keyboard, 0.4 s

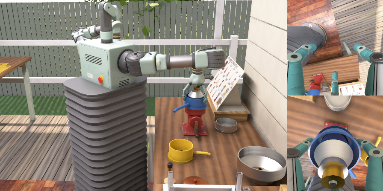R 297 643 1613, 0 100 0, -36 0 -93, 118, tips 0 -69 147, 57 34 147, -56 33 147. L -189 513 2010, 0 100 0, -21 0 98, 108, tips 0 62 147, 54 -31 147, -54 -31 147. Base. Camera 861, 0 36 93, 100 1 0

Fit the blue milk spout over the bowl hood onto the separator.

R> r2 w1 z14 thumb 0 -8 0 index 9 4 -1 middle -9 5 -1
